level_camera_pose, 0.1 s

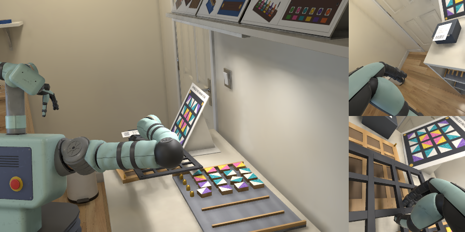R -95 650 1528, 0 100 -1, 45 1 89, 18, tips 14 26 104, 16 53 105, 4 60 105. L -546 442 1645, -1 100 0, -24 0 -97, 81, tips 13 10 103, 18 -89 104, 3 -90 105. Base. Camera 717, -2 29 96, 100 8 0
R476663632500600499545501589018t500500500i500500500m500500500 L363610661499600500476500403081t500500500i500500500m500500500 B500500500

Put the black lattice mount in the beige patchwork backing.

R466664644500600500543500590003t500520492i500487495m500492498 L363611661499600500476500403081
